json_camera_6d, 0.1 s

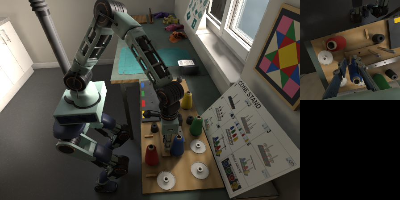R 72 186 727, 2 74 67, -6 -67 74, 27. Base. Camera 727, -3 -74 -67
{"arm": {"position": [0.072, 0.186, 0.727], "rotation": [-0.998, 0.058, -0.031, -0.062, -0.673, 0.737], "gripper": 0.027}, "base": [0.000, 0.000, 0.000]}

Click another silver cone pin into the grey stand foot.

{"arm": {"position": [0.072, 0.198, 0.738], "rotation": [-0.998, 0.060, -0.030, -0.063, -0.670, 0.740], "gripper": 0.027}, "base": [0.000, 0.000, 0.000]}
